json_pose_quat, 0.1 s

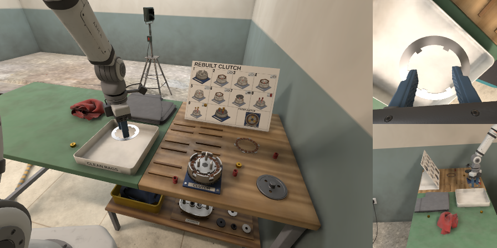R 503 -60 943, 1 0 -100, -89 -47 -1, 47. Base. Camera -28 -242 1333, 82 -7 -57, -7 -100 3
{"arm": {"position": [0.503, -0.060, 0.943], "rotation": [0.003, -0.856, 0.517, -0.003], "gripper": 0.047}, "base": [0.000, 0.000, 0.000]}

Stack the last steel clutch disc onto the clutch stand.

{"arm": {"position": [0.481, -0.111, 0.943], "rotation": [0.002, -0.845, 0.536, -0.003], "gripper": 0.051}}
